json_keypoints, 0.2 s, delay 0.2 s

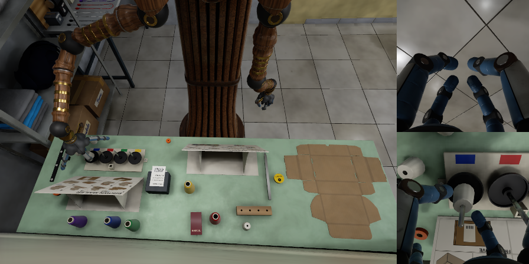R 490 -721 855, 4 -5 -100, 70 71 -1, 52, tips 0 -36 178, 142 0 161, 0 36 179, -141 0 162. L -178 441 426, 0 0 -100, 0 -100 0, 30, tips 0 24 178, 25 0 179, 0 -25 179, -25 0 179. Base. Camera 908 17 1975, -46 -7 -89, -6 100 -5
{"right": {"points": [485.2, -714.0, 974.6, 465.1, -746.3, 855.2, 515.6, -694.9, 854.5], "thumb": [0.0, -35.9, 178.4], "index": [141.6, -0.1, 161.1], "middle": [-0.1, 35.7, 179.0], "ring": [-140.6, 0.4, 162.1]}, "left": {"points": [-177.3, 441.1, 545.6, -177.5, 416.3, 425.6, -177.5, 465.8, 425.6], "thumb": [0.0, 24.4, 178.4], "index": [24.6, 0.0, 178.7], "middle": [0.0, -24.7, 178.8], "ring": [-24.5, -0.1, 178.7]}, "base": [0.0, 0.0, 0.000]}

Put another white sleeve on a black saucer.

{"right": {"points": [485.2, -714.4, 994.7, 465.1, -746.8, 875.4, 515.7, -695.2, 874.7], "thumb": [0.0, -36.0, 178.5], "index": [145.9, -0.1, 158.0], "middle": [-0.1, 36.0, 178.9], "ring": [-145.3, 0.4, 157.8]}, "left": {"points": [-177.5, 441.2, 545.5, -177.6, 416.0, 425.6, -177.6, 466.2, 425.5], "thumb": [0.0, 25.3, 178.3], "ring": [-24.6, -0.1, 178.7]}, "base": [0.0, -0.1, 0.000]}
